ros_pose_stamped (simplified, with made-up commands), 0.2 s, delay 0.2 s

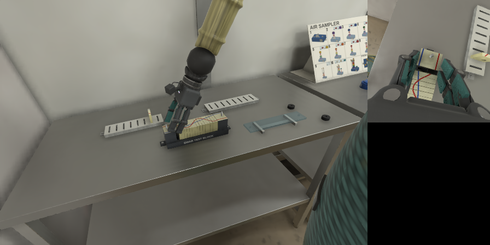R 635 -107 82, 28 40 -87, 82 -57 0, 51. Base. Camera 232 259 457, 57 -59 -57, -76 -64 -10
pose: {position: {x: 0.6345, y: -0.1073, z: 0.0823}, orientation: {x: -0.857, y: -0.451, z: -0.222, w: 0.115}}
gripper: {position: 0.0515}
base: {forward: 0.0000, left: 0.0000, turn_left: 0.000}

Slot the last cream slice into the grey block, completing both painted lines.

pose: {position: {x: 0.6351, y: -0.1072, z: 0.0873}, orientation: {x: -0.857, y: -0.451, z: -0.222, w: 0.115}}
gripper: {position: 0.0659}
